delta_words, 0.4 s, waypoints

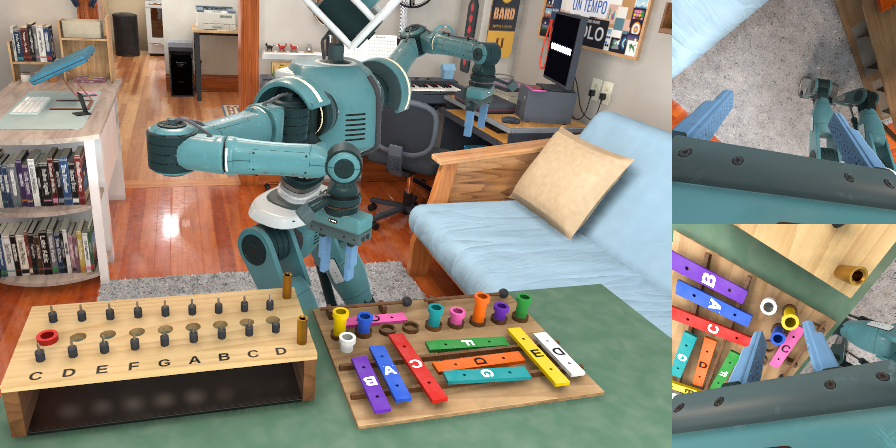R 34 523 958, 0 100 -1, -83 1 56, 43. L 428 410 1644, 0 100 0, -51 0 -86, 110. Base. Camera 704, 3 41 91, 100 -6 0

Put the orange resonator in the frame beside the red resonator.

R right 136 down 24 away 45 tipaway 0 L right 0 B500500500
